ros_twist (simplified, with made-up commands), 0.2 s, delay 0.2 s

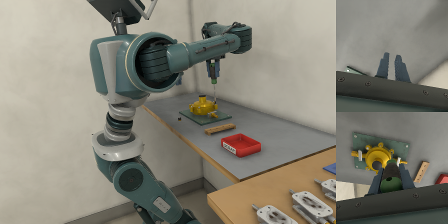R 455 30 209, -1 -2 -100, 30 -95 2, 31. L 463 401 130, 0 0 -100, 96 27 0, 15. Base. Camera -234 -866 380, 41 87 -29, 88 -45 -11

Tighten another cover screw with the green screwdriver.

right_twist: {linear: {x: 0.000, y: 0.000, z: 0.000}, angular: {x: -0.01, y: -0.01, z: -2.16}}
right_gripper: {position: 0.000}
left_twist: {linear: {x: 0.000, y: 0.000, z: 0.000}, angular: {x: 0.00, y: 0.00, z: 0.00}}
left_gripper: {position: 0.015}
cmd_vel: {linear: {x: 0.000, y: 0.000}, angular: {z: 0.00}}
